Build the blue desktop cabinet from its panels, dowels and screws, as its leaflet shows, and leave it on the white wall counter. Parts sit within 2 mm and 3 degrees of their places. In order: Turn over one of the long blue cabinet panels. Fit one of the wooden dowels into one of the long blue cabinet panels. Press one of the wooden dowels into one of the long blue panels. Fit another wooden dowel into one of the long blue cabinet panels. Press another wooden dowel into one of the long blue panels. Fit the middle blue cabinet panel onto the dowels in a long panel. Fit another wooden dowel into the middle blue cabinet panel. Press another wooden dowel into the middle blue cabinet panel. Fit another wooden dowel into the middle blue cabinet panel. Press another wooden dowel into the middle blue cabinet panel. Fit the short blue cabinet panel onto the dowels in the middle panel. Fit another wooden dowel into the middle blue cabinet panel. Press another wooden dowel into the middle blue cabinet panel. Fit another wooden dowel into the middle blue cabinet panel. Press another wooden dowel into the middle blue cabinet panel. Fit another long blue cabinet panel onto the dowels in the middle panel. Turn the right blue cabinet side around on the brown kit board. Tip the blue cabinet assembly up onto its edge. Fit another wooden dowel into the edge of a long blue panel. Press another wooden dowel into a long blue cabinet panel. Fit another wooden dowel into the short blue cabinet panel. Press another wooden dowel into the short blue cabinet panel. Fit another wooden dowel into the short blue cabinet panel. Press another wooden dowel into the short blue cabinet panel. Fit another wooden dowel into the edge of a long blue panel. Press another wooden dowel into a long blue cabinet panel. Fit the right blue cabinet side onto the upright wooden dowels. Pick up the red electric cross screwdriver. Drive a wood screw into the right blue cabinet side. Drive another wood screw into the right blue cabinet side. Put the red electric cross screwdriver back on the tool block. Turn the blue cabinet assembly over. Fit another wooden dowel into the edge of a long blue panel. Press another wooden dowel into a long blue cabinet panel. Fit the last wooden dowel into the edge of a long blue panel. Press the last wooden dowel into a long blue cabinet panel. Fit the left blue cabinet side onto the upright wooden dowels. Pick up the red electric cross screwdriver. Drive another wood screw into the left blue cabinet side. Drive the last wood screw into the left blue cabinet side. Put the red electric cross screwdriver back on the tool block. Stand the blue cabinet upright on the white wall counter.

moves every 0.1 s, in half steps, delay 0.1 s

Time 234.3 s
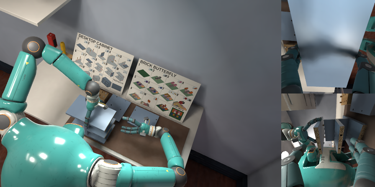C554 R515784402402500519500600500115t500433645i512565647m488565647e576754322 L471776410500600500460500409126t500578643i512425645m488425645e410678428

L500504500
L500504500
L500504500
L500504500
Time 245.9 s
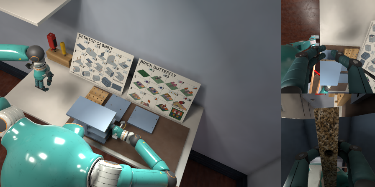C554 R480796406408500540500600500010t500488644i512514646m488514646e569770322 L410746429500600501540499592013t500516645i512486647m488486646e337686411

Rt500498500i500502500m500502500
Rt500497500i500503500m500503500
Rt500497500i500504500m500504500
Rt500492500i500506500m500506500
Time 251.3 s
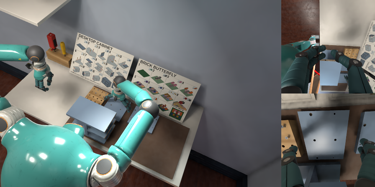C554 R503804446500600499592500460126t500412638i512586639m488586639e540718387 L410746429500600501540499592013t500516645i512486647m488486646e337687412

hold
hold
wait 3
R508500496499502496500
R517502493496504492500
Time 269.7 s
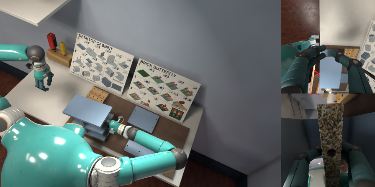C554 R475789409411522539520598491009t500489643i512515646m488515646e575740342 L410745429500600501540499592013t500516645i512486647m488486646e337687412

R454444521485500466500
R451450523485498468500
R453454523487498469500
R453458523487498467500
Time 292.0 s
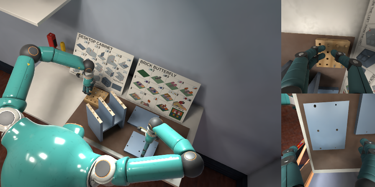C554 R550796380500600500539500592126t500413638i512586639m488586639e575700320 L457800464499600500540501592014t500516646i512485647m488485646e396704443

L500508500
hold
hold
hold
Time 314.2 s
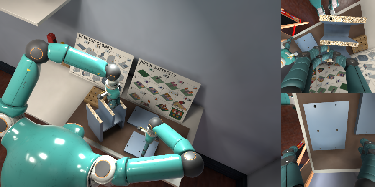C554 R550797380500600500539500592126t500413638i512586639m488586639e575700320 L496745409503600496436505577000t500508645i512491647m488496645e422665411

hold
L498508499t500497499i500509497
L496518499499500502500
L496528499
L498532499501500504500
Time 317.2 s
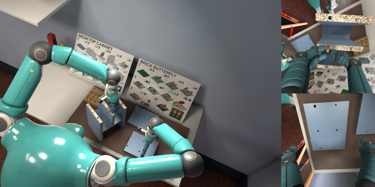C554 R550797380500600500539500592126t500413638i512586639m488586639e575700320 L495753409501600496436503577012t500515645i512485647m488488646e425667412

Lm500498501
L500496500
L500492500
L500482500
L500472500
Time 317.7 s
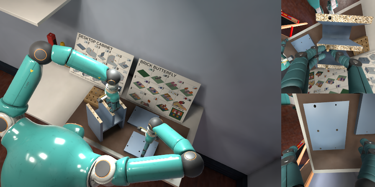C554 R550797380500600500539500592126t500413638i512586639m488586639e575700320 L495752409501600496436503577013t500515645i512485647m488486647e425667412

L500476500
L498488499
L500496500
hold
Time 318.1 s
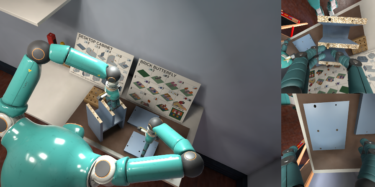C554 R550797380500600500539500592126t500413638i512586639m488586639e575700320 L495748409501600496436503577013t500515645i512485647m488486647e423666411

hold
L504498489499500497500
L505498478499500496500
L504498480502500494500
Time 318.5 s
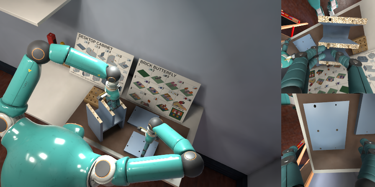C554 R550797380500600500539500592126t500413638i512586639m488586639e575700320 L496747407502600496436505577013t500515645i512485647m488486647e423665410

L502500486
L502502492
L501504498
L500506500
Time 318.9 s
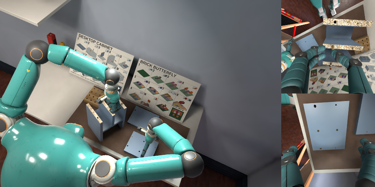C554 R550797380500600500539500592126t500413638i512586639m488586639e575700320 L496747405504600497437505577013t500515645i512485647m488486647e423664410

L500506500
L500510500
L500514500
L499516502
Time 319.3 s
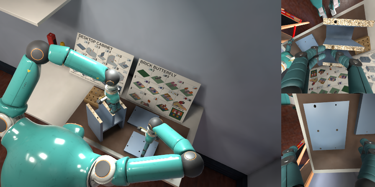C554 R550797380500600500539500592126t500413638i512586639m488586639e575700320 L496749405504600497437505577013t500515645i512485647m488486647e424665410

L500520500
L500522500
L500524500t500502502
L502528501t500503502
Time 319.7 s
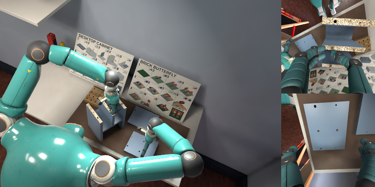C554 R550797380500600500539500592126t500413638i512586639m488586639e575700320 L496750405504600497436505577011t500514644i512485647m488486647e424665410

L503532499t500504503
L503534499t500505503
L503536499t500506504
L503540499
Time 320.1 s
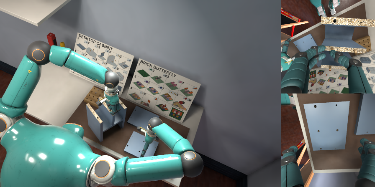C554 R550797379500600500539500592126t500413638i512586639m488586639e575700320 L496752405504600498436504577010t500512643i512485647m488486647e424665410

L503542499t500508505
L503540499t500509505
L503538497t500510506
Lt500511506
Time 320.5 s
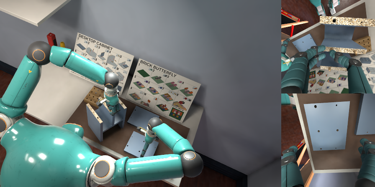C554 R550797379500600500539500592126t500413638i512586639m488586639e575700320 L496753406504600498436504577009t500511643i512485647m488486647e425666410

Lt500512507
Lt500513507
L503538497t500514507
L503542497t500515507
L503542499
L502534501t500515506
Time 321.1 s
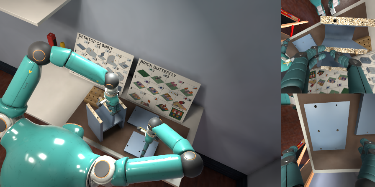C554 R550797379500600500539500592126t500413638i512586639m488586639e575700320 L496753405504600498436504577010t500513644i512485647m488486647e425666410

L499496504496504499500t500516506
L493456517496510499500t500516506
L481442553499526497500t500503501
L467458586501544498500t500492497
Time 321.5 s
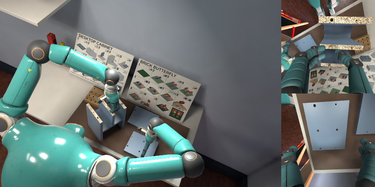C554 R551797380500600500539500592126t500413638i512586639m488586639e575700320 L495748408504600497441505581025t500527650i512485647m488486647e423665411

L461488605502554501500t500490496
L464500610502556501500t500493497
L466502609504556501500t500496498
L465504606504556501500
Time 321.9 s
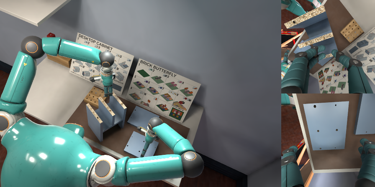C554 R550796380500600500539500592126t500413638i512586639m488586639e575700320 L487744430503600497477504597015t500517646i512485647m488486647e413671422

L464518602504554501500
L467540594502550501500e484540533
L476572572502538501500
L485596548502526501500
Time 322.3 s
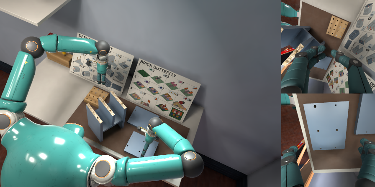C554 R550796380500600500539500592126t500413638i512586639m488586639e575700320 L480750452501600498515501599014t500516645i512485647m488486647e408680430

L491610535502520501500
L492610533502518501500
L489610534502518501500
L490608532502516501500
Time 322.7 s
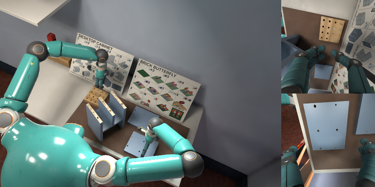C554 R550796380500600500539500592126t500413638i512586639m488586639e575700320 L477773460500600499530501595014t500516645i512485647m488486647e409691437

L491602529502514501500
L492590525503512499500
L495572515501508498500
L498554506
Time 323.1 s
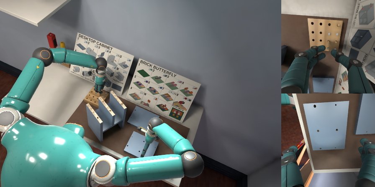C554 R550796380500600500539500592126t500413638i512586639m488586639e575700320 L475794466500600500540500592014t500516645i512485647m488486647e410704441

L500536500
L500522500
L500514500
L500508500
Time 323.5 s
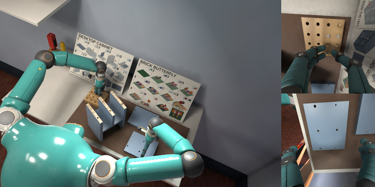C554 R550796380500600500539500592126t500413638i512586639m488586639e575700320 L475801466501600500541500591014t500516645i512485647m488486647e412710442

hold
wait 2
L498508499499500502500
L497516501
L497522501
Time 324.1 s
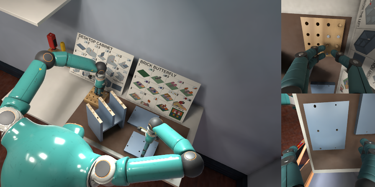C554 R550796380500600500539500592126t500413638i512586639m488586639e575700320 L475802466500600500541500591014t500516645i512485647m488486647e412711442

L498522499
L498520499
L500516500
L500510500
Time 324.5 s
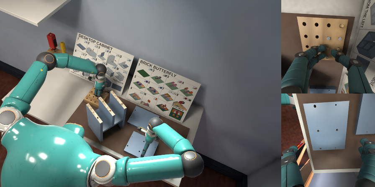C554 R550797380500600500539500592126t500413638i512586639m488586639e575700320 L475806466500600500541500591014t500516645i512485647m488486647e412713442

L500506500
hold
Lt500496500i500504500m500504500
Lt500495500i500505500m500505500
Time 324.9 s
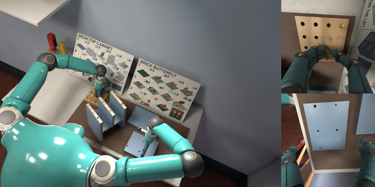C554 R550797380500600500539500592126t500413638i512586639m488586639e575700320 L475808466500600500541500591013t500516645i512485647m488486647e413714443

Lt500495500i500505500m500505500
Lt500495500i500505500m500505500
Lt500495500i500505500m500505500
Lt500495500i500501500m500505500
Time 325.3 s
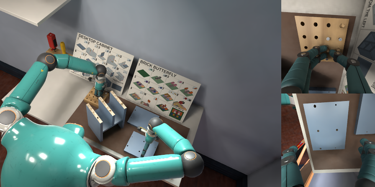C554 R550797380500600500539500592126t500413638i512586639m488586639e575700320 L475808466500600500541500591003t500511646i512490647m488491647e413714443

Lt500498499i500503499m500501499
Lt500495497i500505497m500502498
Li500507497m500502498
Lt500494497i500508497m500504498
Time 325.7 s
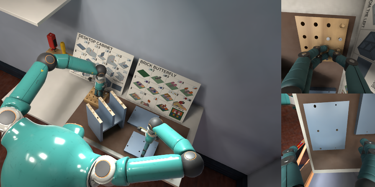C554 R550797380500600500539500592126t500413638i512586639m488586639e575700320 L475808466500600500541500591000t500508645i512491647m488495645e413714443

Lt500495498m500503499
hold
Li500507498
hold
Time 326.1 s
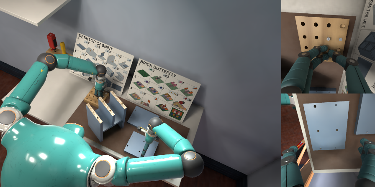C554 R550797380500600500539500592126t500413638i512586639m488586639e575700320 L475808466500600500541500591000t500508645i512491647m488497645e413714443

Lt500497499i500505498m500500501
L500500500
Lm500499500
L500496500t500498499m500499500
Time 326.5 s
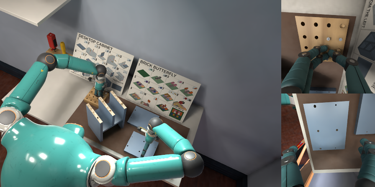C554 R550797380500600500539500592126t500413638i512586639m488586639e575700320 L475808466500600500541500591000t500508645i512491647m488497646e413714443

L500492500
L500486500
L500476500e501480496
L500462500
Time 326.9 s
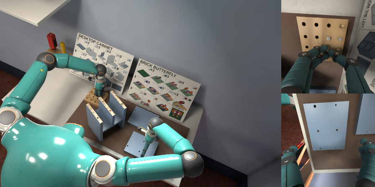C554 R550797380500600500539500592126t500413638i512586639m488586639e575700320 L475806466500600500541500591000t500509645i512491647m488496645e412713442

L500460500
L500478500
L500494500
hold
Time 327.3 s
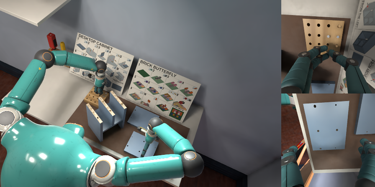C554 R550797380500600500539500592126t500413638i512586639m488586639e575700320 L475799466500600500541500591000t500509645i512491647m488496645e412708442

hold
L500474492500496500500
L503444484500492500500
L503412476500488500500
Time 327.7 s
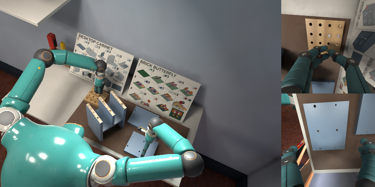C554 R550797380500600500539500592126t500413638i512586639m488586639e575700320 L475795465500600500539500592000t500509645i512491647m488496645e411707441

L503396470499486502500
L504386466499486502500
L504388466498486499500
L502388465498484499500t500497499
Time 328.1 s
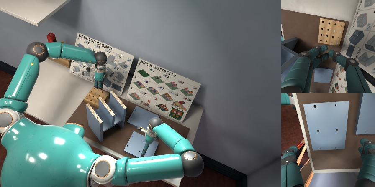C554 R550797380500600500539500592126t500413638i512586639m488586639e575700320 L476772458500600500529500596000t500509645i512491647m488496645e408693438

L502386467498484499500e491436468
L504388466499486502500e494440465
L504394459499482502500e494448467
L508426433497470501500e497454468
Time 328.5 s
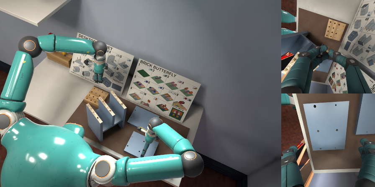C554 R550797380500600500539500592126t500413638i512586639m488586639e575700320 L476748451500600499517501598000t500509645i512491647m488496645e405680431

L511460405498456499500e496452465
L512486388498450499500e502452461
Re499498504 L513498385496446499500e507456458
L516500381496446499500
